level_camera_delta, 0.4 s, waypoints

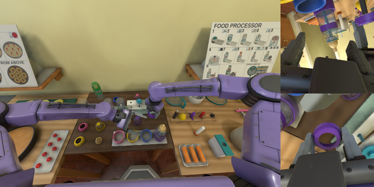R 78 523 312, -1 100 1, -73 -1 68, 55. L 4 500 222, 87 47 -13, 36 -44 82, 85. Base. Camera 641, 0 74 68, 100 0 0

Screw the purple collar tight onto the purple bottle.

R512425470500389499495 L562536490439479469499 B500500500
